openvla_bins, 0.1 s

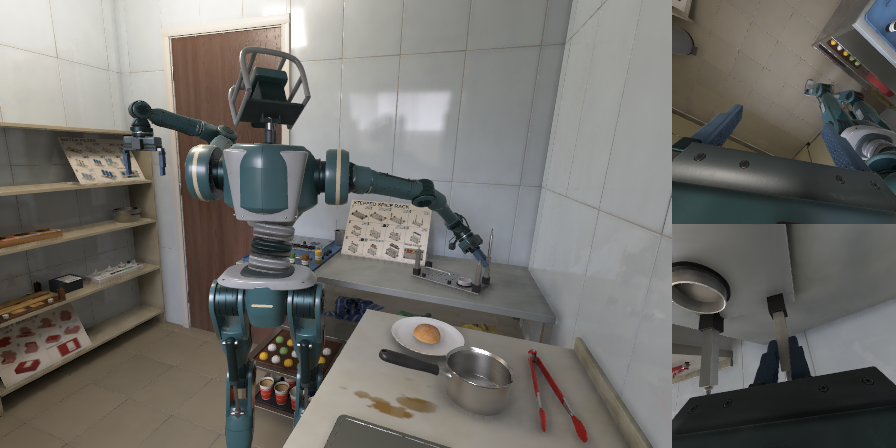R 604 159 1333, 52 80 -30, 66 -15 73, 15. L -679 -187 1181, -3 98 22, 100 3 0, 110. Base. Camera 519, 3 -98 -22

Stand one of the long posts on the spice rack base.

128 128 128 129 128 129 70 128 128 128 128 128 128 255 128 128 128
